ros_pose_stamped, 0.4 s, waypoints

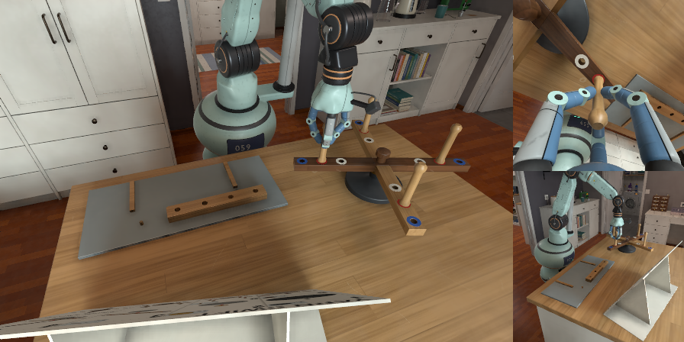R 403 94 145, -1 1 -100, 1 -100 -1, 9, tips 0 -13 145, 10 6 145, -12 6 146. Base. Camera 896 -249 515, -74 25 -63, 32 95 0
pose: {position: {x: 0.4033, y: 0.0938, z: 0.1455}, orientation: {x: -1.000, y: -0.007, z: 0.006, w: 0.004}}
gripper: {position: 0.0093}
thumb: {thumb_x: 0.0000, thumb_y: -0.0126, thumb_z: 0.1454}
index: {index_x: 0.0104, index_y: 0.0064, index_z: 0.1452}
middle: {middle_x: -0.0116, middle_y: 0.0063, middle_z: 0.1456}
base: {forward: 0.0000, left: 0.0000, turn_left: 0.000}

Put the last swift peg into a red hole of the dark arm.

pose: {position: {x: 0.4031, y: 0.0937, z: 0.1412}, orientation: {x: -1.000, y: -0.007, z: 0.011, w: 0.002}}
gripper: {position: 0.0224}
thumb: {thumb_x: 0.0000, thumb_y: -0.0218, thumb_z: 0.1458}
index: {index_x: 0.0187, index_y: 0.0106, index_z: 0.1457}
middle: {middle_x: -0.0194, middle_y: 0.0105, middle_z: 0.1462}
